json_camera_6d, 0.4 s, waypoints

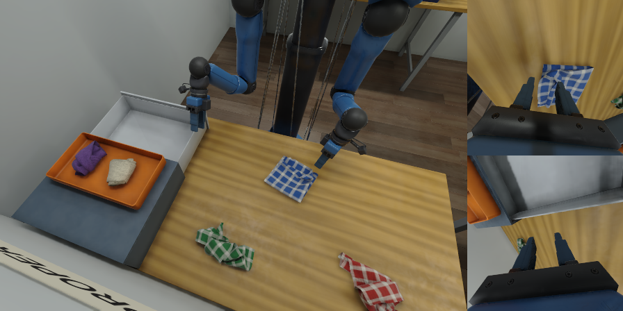R -144 -115 921, -10 90 43, 42 -36 83, 38. L 352 24 921, -20 65 74, -63 49 -60, 43. Base. Camera 885, -4 -54 -84
{"right": {"position": [-0.144, -0.115, 0.921], "rotation": [-0.903, -0.262, 0.342, 0.420, -0.360, 0.833], "gripper": 0.038}, "left": {"position": [0.352, 0.024, 0.921], "rotation": [0.749, 0.588, -0.307, -0.631, 0.488, -0.604], "gripper": 0.043}, "base": [0.000, 0.000, 0.000]}

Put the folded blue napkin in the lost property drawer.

{"right": {"position": [-0.011, -0.029, 0.907], "rotation": [-0.844, -0.363, 0.394, 0.529, -0.450, 0.719], "gripper": 0.041}, "left": {"position": [0.353, 0.024, 0.921], "rotation": [0.748, 0.588, -0.306, -0.630, 0.488, -0.604], "gripper": 0.043}, "base": [0.000, 0.000, 0.000]}
